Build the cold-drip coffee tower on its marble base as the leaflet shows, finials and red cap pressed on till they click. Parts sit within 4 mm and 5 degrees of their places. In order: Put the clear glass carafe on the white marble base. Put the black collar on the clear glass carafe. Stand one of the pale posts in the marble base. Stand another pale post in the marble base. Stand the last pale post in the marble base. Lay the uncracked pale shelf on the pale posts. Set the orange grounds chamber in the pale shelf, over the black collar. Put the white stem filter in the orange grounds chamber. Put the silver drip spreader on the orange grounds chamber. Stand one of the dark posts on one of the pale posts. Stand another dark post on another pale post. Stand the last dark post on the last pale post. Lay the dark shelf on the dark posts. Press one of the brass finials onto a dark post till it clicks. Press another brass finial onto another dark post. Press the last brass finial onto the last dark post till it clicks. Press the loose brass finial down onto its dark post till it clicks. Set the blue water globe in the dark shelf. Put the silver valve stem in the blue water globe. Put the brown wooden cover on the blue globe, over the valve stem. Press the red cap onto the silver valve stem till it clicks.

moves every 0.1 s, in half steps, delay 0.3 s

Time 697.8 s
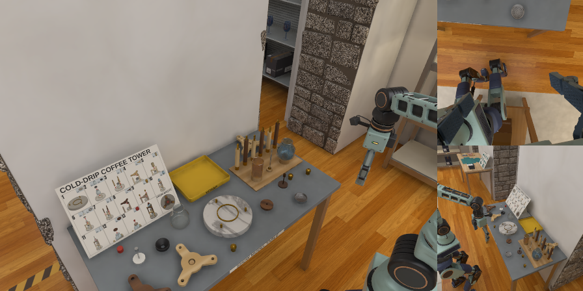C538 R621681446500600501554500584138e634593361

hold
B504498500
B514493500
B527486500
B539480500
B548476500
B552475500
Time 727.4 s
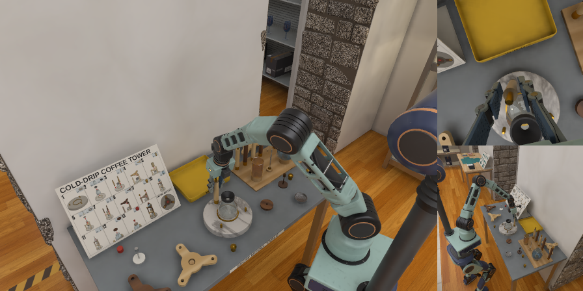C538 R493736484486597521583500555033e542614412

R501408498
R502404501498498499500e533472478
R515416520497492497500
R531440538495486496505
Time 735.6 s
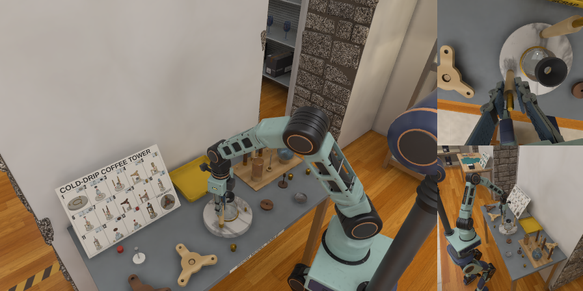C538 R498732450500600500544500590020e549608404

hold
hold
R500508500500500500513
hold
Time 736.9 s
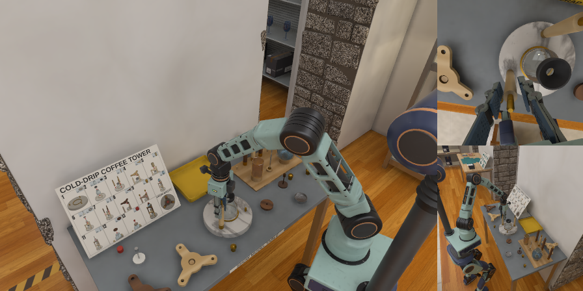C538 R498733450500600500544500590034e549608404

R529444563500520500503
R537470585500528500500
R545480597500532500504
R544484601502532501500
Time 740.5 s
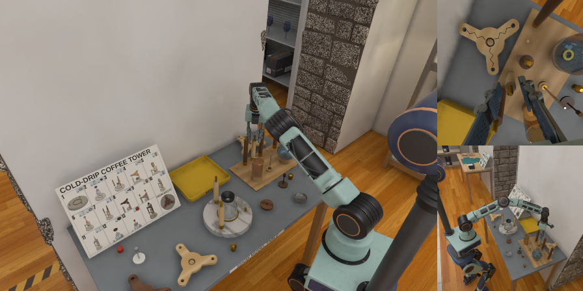C538 R542732561502600510598500481036e550649468

hold
R500498500500498500475
hold
R500500500500500500500
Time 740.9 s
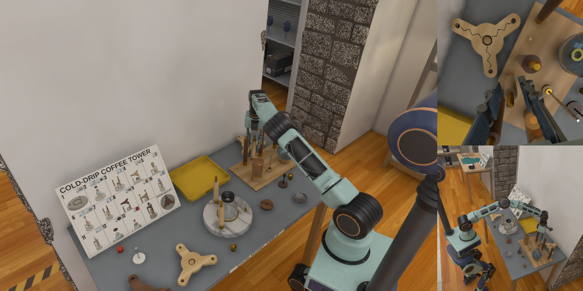C538 R542739560502600510598500481036e550652468

hold
hold
hold
hold
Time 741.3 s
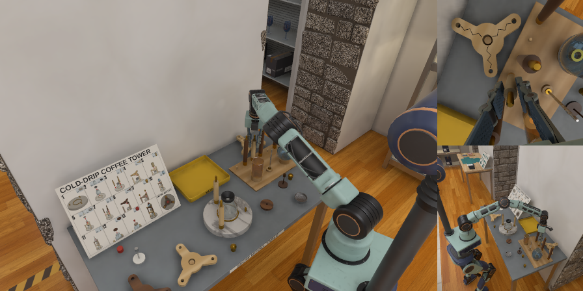C538 R542739560502600510598500482021e550652468

hold
R500478500
R500454500500498500500
R503426500
R508410496500496500500
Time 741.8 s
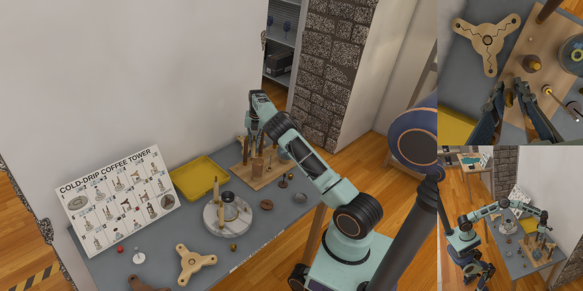C538 R542739560502600510598500482020e550652468

R517404488500490500500
R523406475500484500500
R518418450500480500500e497432451
R506432427498478499500e490426430
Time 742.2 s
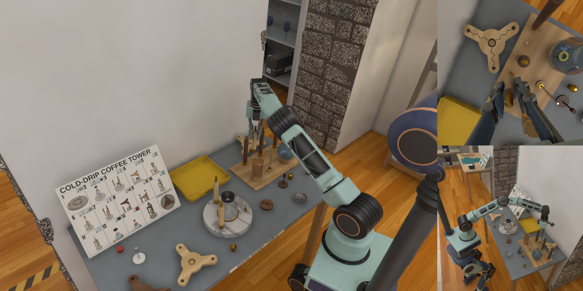C538 R543722560502599510599500485020e552645466

R496442411498478499500e494422420
R492450406498478499500
R488468402498480499500
R482482399497482497500
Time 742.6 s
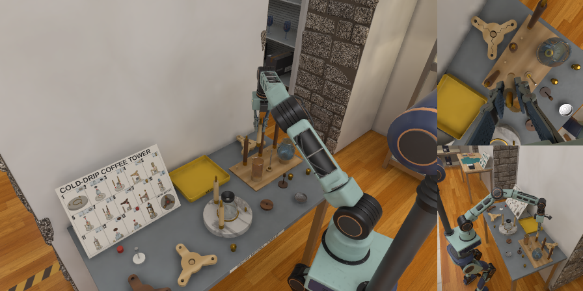C538 R546706548500599511600500500020e552630455

R476496400497482497500
R472508399497480500500
R472518399497476500500
R472524402498476499500e522468435
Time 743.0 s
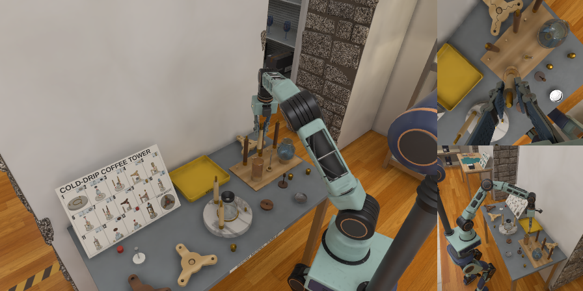C538 R543699527498599511599500515020e554614436

R468530404498476499500e523474441
R467534408498478499500e524478452
R467538408497478500500e524480458
R467540408497480500500
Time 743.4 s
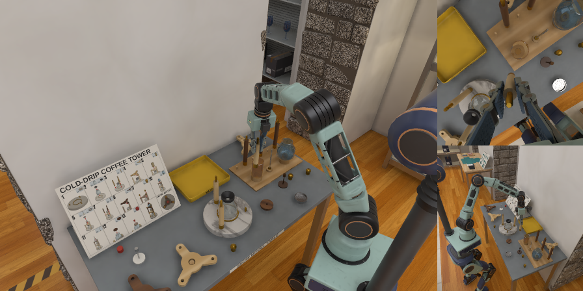C538 R537704505497599510595500532020e559605419

R470538411500480500500
R472536417500482500500
R476530431497484500500
R483522452497490500500
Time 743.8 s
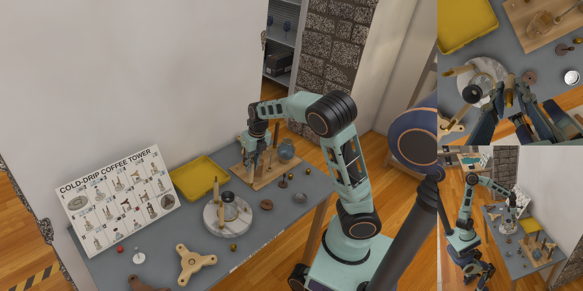C538 R530712485496599509589500546020e564600410

R492512475
R496502492500498500500
hold
hold
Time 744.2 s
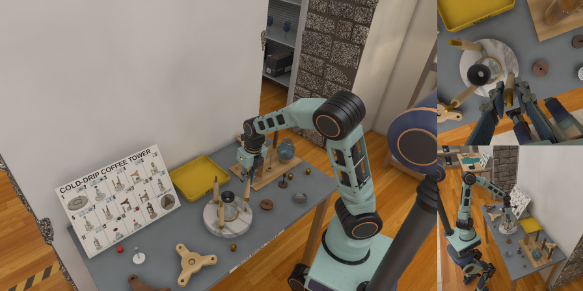C538 R525718472495600508583500555020e568599405

R502520501
R502540501
R500546503
R500536503
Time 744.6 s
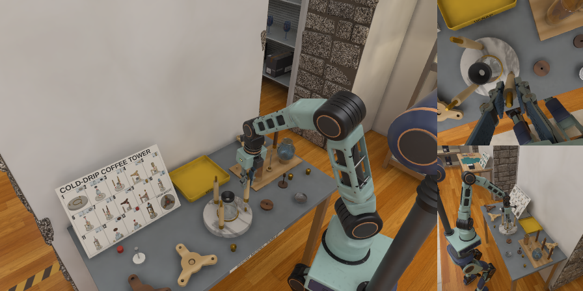C538 R525719472495599509583500556020e568598405

R500526500
R501520498
R501516498
R500516500
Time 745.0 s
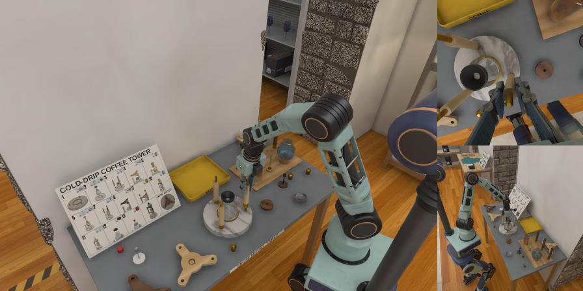C538 R525728472495600508583500555020e562601407

R499516502
R500516500
R500516500
R500516500
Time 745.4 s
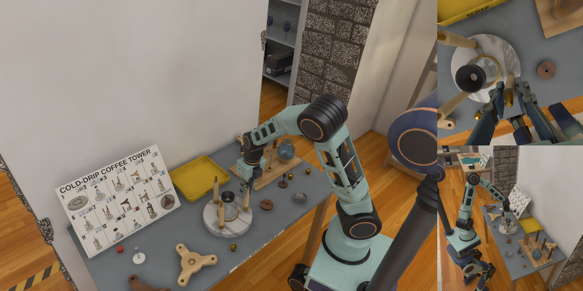C538 R525732472495600508583500555020e559602409

hold
R500506500
hold
hold
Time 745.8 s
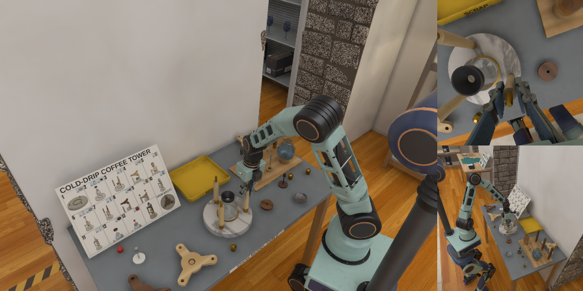C538 R525734472495599509583500555020e557604410

R500506500500500500513
hold
hold
hold
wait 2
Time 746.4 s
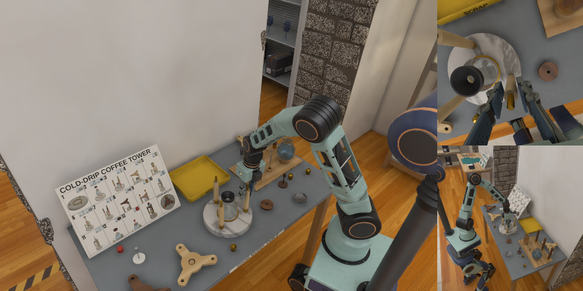C538 R525735472495599508583500555033e557604410

hold
hold
R500470500e514492486
R500438500e536480475
R500412500e553472474
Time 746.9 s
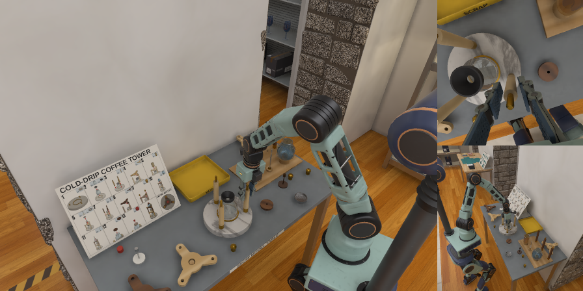C538 R525735472495599509583500555034e557604410

R494404501500500500503
R471418491498500499500
R443438484497500497509
R418466477
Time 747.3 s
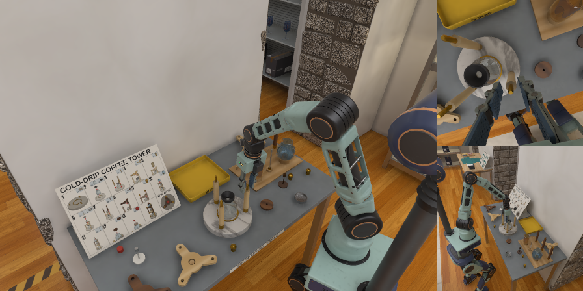C538 R525721472494599509583500556034e564600406

R405490471497498497506
R401508463497498497500
R405518458497498497506
R413528451
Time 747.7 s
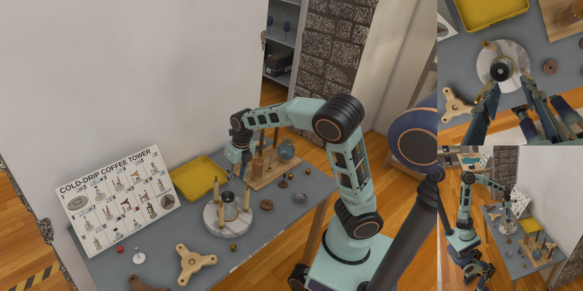C538 R512709468495600507583500556044e566599403

R420538449497498500506e444536480
R425548443497498500500
R431554443497498500505
R437558441497498500500
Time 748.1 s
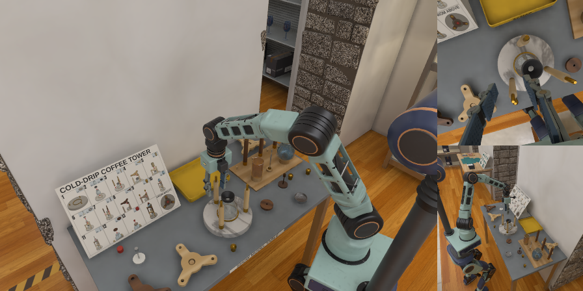C538 R492714458497600505582499557055e552606400

R440562440497498500505
R446564440497498500500
R448566437497498500500
R454566436497500500500
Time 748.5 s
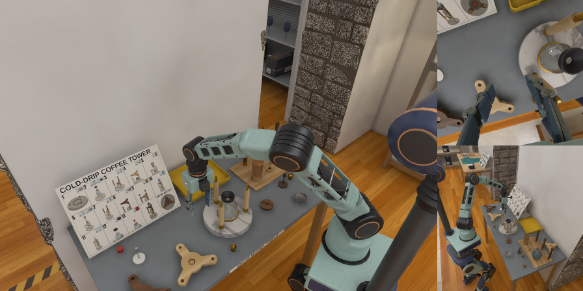C538 R477726445499600503581499558064e540615396

R462564440497498500500e465544474
R472556449e472538477
R482542462498500499500
R492520481
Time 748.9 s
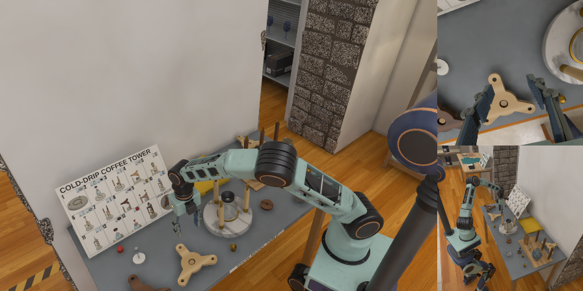C538 R466740432500600501581500559067e531624392

R498506493
hold
hold
R498516493500496500488
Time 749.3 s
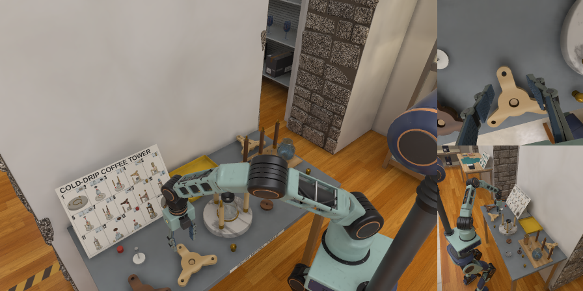C538 R463748425501600500581499559067e527631388

R496532486500492500500
R496544489
R498546496
R498542499
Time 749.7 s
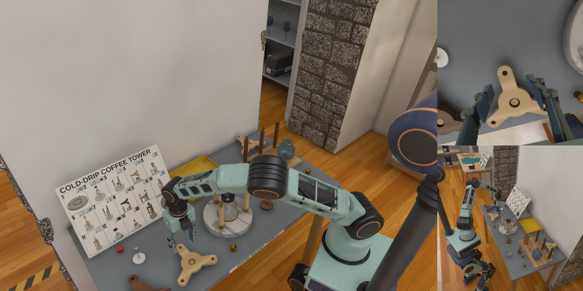C538 R463750424501600500580500561064e526631388

R500534497
R500518500
R500506500
hold
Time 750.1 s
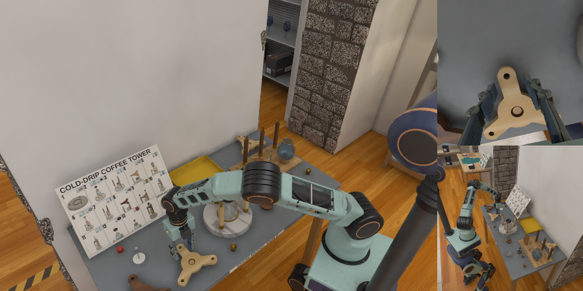C538 R462759423501600500579499562055e523636388

R500500500500500500467
hold
hold
hold
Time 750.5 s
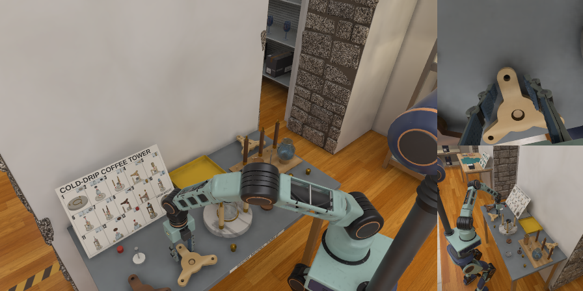C538 R462761423500600500579500562055e522637388

hold
hold
hold
hold
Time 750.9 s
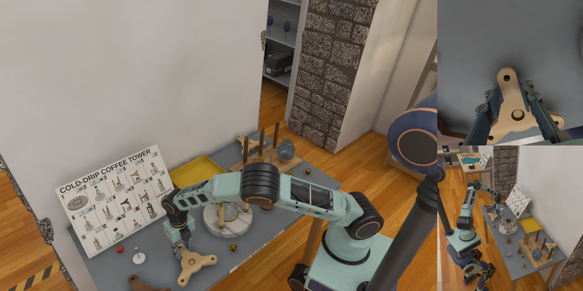C538 R462761423500600500579500562033e522637388

R500482500
R502460501
R508438509
R515424520
R524418530500500500500
R528422539e534454510
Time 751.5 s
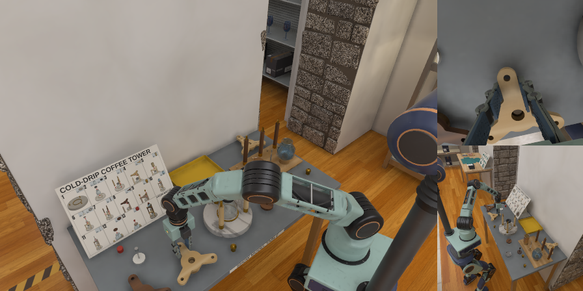C538 R462757423500600500579500562032e524635388

R533424545e534458512
R531432541e531464515
R526446534e525472513
R520458527e518480510
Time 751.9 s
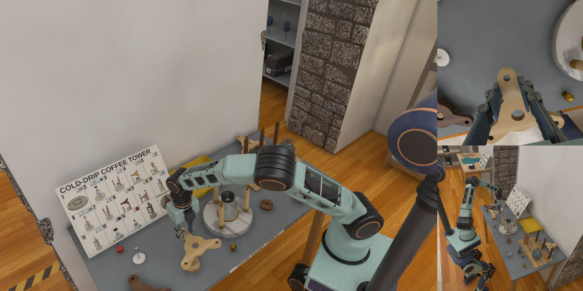C538 R467740429499600500579500562032e531624390

R510480513e509492505
R503494505e502500501
hold
hold
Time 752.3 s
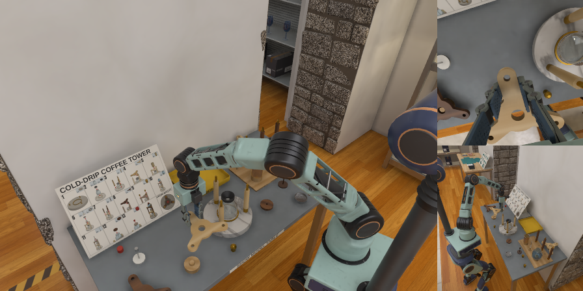C538 R473728437500600500579500562032e537617393

R516472516
R533444532
R551430548
R561438555498500499500
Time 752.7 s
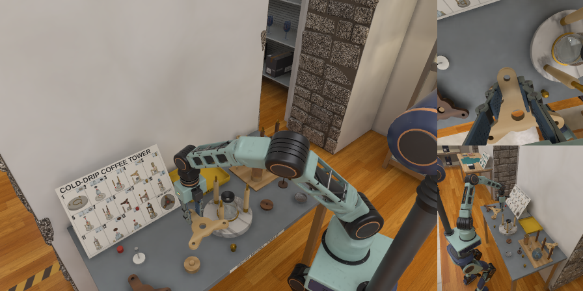C538 R473727437500600500579500562032e538617393

R570454566
R575472572
R580488576
R576500571e519488524
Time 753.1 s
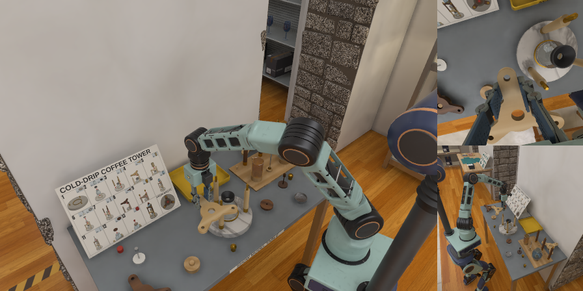C538 R483714447499600500579500562032e547610397

R564506555
R548506539
R526504522
hold
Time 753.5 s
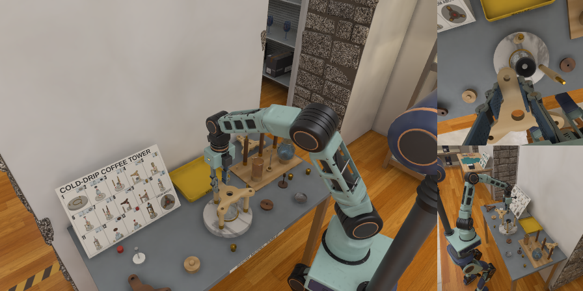C538 R500711463500600500579500562032e554605403

R500500500
hold
R496500505
R478502526
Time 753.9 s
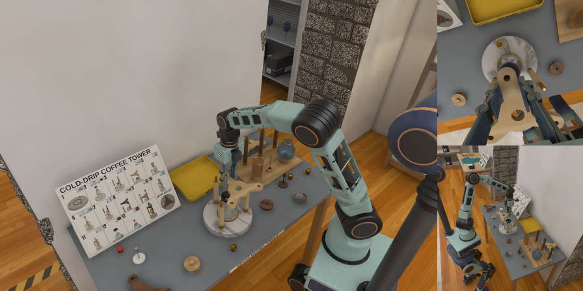C538 R506712468500600500579500562032e555604405

R461504548
R459506549
R468508541
R482510524502500501500
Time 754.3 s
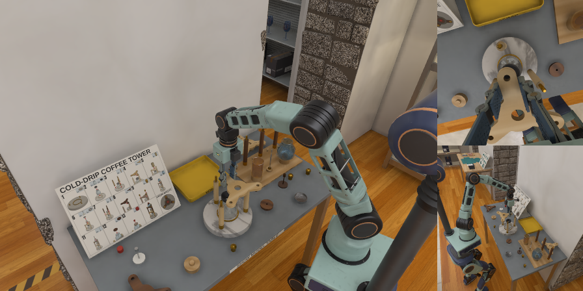C538 R505712470500600501579500562032e553606407

R490514512
R495516503
R500518500
R501518498
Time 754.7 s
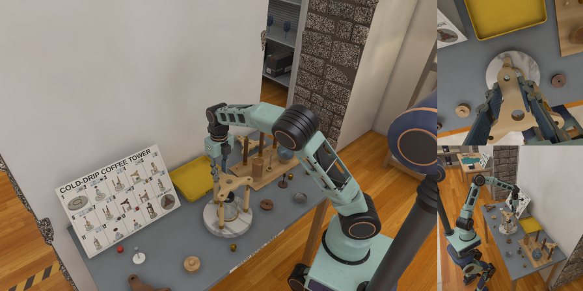C538 R498714479501600500579499562032e545612413

R500516500
R500516500
R500516500
R500516500
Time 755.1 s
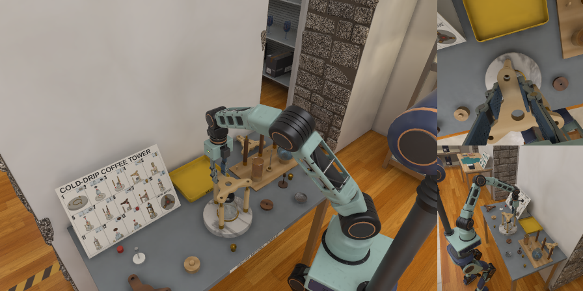C538 R497717480500600500579499562032e544613413

R502516501
R502518501
R500518500
R500518500e488510498
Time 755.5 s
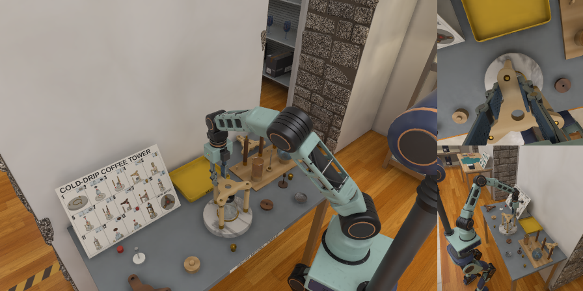C538 R497721480500600500579499562032e542614414

R500516500
hold
R500502500
hold
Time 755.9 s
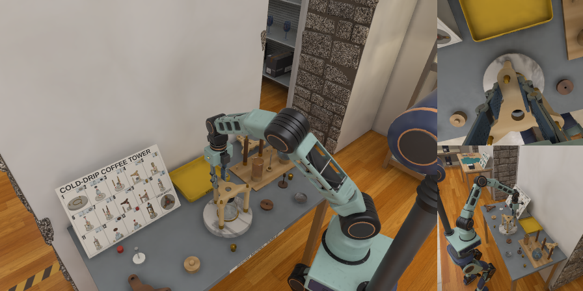C538 R497725480500600500579499562032e541616414

hold
R500504500500500500513
hold
R500502500
hold
